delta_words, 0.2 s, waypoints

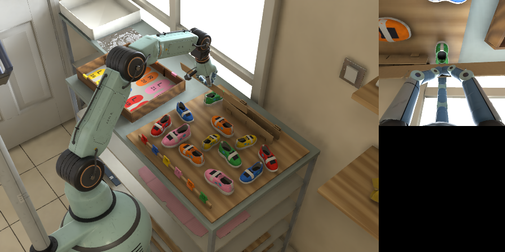R 95 1198 1430, 20 97 15, -17 -12 98, 0, tips 0 -5 146, 6 3 145, -8 6 146. Base. Camera 2144, 1 71 70, 100 -1 0

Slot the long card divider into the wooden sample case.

R left 58 away 22 tipnear 2 tipleft 2 open 28t500522485i473485478m527483478 B500500500
